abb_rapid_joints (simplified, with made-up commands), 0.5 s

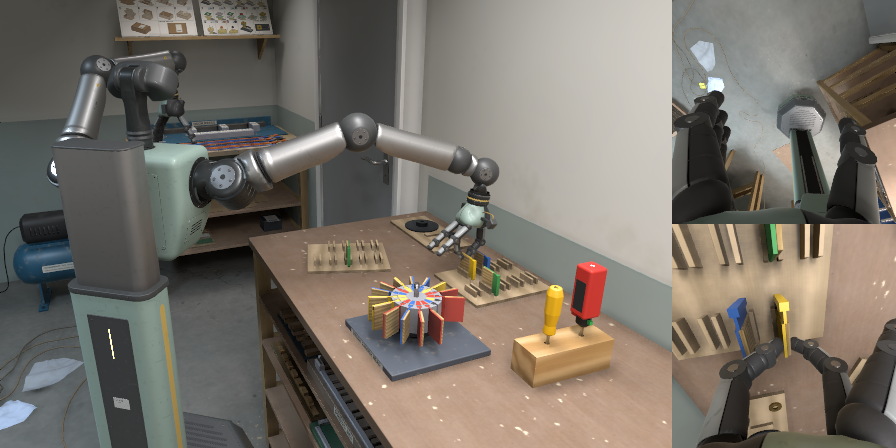R joints -36 123 -47 49 -18 75 -31, 276 -832 68, -10 13 -99, -58 79 16, 3, tips 0 -8 145, 23 104 128, 0 12 147, -23 104 128. L joints 141 12 -143 65 -84 59 -148, 606 235 277, 1 0 -100, 0 -100 0, 126, tips 0 76 145, 23 -74 147, 0 -74 147, -23 -74 147. Torso joints 632. Base. Camera -1156 -840 678, 91 24 -35, 25 -97 -1
T_ROB_R: MoveAbsJ [-35.9,123.0,-46.7,49.3,-17.6,75.2,-30.9], v10, fine, tool0;
T_ROB_R: g_MoveTo 2.6;
T_ROB_R: Set_thumb [0.0,-8.3,145.1];
T_ROB_R: Set_index [23.0,103.8,128.0];
T_ROB_R: Set_middle [0.0,12.1,147.1];
T_ROB_R: Set_ring [-23.0,103.8,128.0];
T_ROB_L: MoveAbsJ [141.1,12.3,-143.0,65.4,-83.6,58.9,-148.1], v10, fine, tool0;
T_ROB_L: g_MoveTo 126.1;
T_ROB_L: Set_thumb [0.0,75.7,144.9];
T_ROB_L: Set_index [23.0,-74.1,146.5];
T_ROB_L: Set_middle [0.0,-74.1,146.5];
T_ROB_L: Set_ring [-23.0,-74.1,146.5];
Set_torso [631.9];
Set_base [0.0,0.0,0.0];

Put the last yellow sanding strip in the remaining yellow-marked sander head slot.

T_ROB_R: MoveAbsJ [-33.6,125.0,-49.4,48.8,-17.9,78.2,-31.6], v60, fine, tool0;
T_ROB_R: g_MoveTo 0.0;
T_ROB_R: Set_thumb [0.0,3.0,138.8];
T_ROB_R: Set_index [23.0,103.4,128.4];
T_ROB_R: Set_middle [0.0,-2.5,140.9];
T_ROB_R: Set_ring [-23.0,103.4,128.4];
T_ROB_L: MoveAbsJ [141.1,12.4,-143.0,65.5,-83.5,58.9,-148.0], v10, fine, tool0;
